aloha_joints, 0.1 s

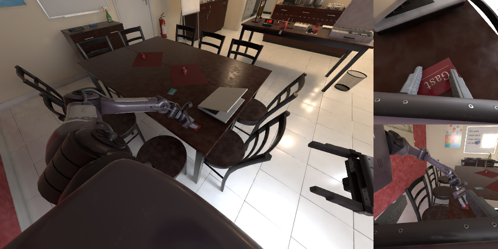R joints 37 67 -31 110 -52 61 -137, 404 -121 337, -23 97 -7, 97 23 10, 110. L joints 31 75 -58 95 -28 1 -115, 538 347 17, 55 -34 -76, -53 -85 0, 50. Torso joints 691. Camera 113 50 637, 49 41 -77, 64 -77 0
[0.548, 1.301, -1.012, 1.650, -0.480, 0.011, -2.003, 0.45, 0.641, 1.169, -0.549, 1.925, -0.913, 1.071, -2.389, 1.00, 0.691]

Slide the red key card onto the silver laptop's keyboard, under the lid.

[0.516, 1.282, -1.007, 1.713, -0.429, -0.146, -1.886, 0.46, 0.645, 1.167, -0.552, 1.922, -0.916, 1.071, -2.391, 1.00, 0.690]
